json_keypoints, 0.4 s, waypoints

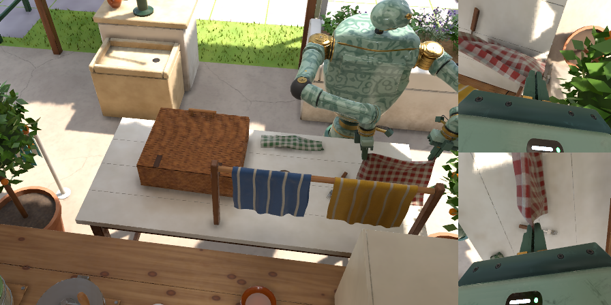R 525 -26 191, 12 15 -98, 99 -2 12, 2. L 528 232 221, 13 -19 -97, 0 98 -19, 2. Base. Camera 1769 -405 1474, -67 -10 -73, -14 99 0
{"right": {"points": [510.4, -44.1, 308.7, 514.1, -26.2, 189.6, 536.1, -26.6, 192.3]}, "left": {"points": [512.5, 254.8, 337.6, 527.8, 242.4, 218.7, 527.8, 221.1, 222.9]}, "base": [0.0, 0.0, 0.000]}

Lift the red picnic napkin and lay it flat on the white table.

{"right": {"points": [409.2, -43.1, 211.5, 403.7, -28.1, 92.0, 427.2, -28.3, 93.2]}, "left": {"points": [406.3, 248.4, 236.0, 413.5, 243.3, 115.7, 413.7, 220.2, 119.0]}, "base": [0.0, 0.2, 0.000]}
